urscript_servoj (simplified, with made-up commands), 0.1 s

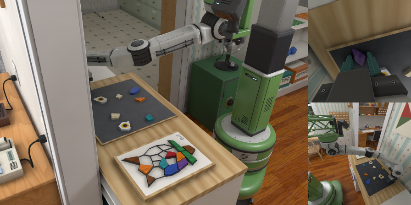R joints 6 76 90 45 -80 -80 42, 866 -341 28, 0 0 -100, -100 6 0, 41. Torso joints 447. Base. Camera 1259 920 818, -46 -70 -55, -84 54 3
servoj([0.0994, 1.3252, 1.5790, 0.7772, -1.4000, -1.3920, 0.7368])
rq_move(143)
set_torso([0.447])
set_base([0.000, 0.000, 0.0000])

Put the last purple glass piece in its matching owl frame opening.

rq_move(184)
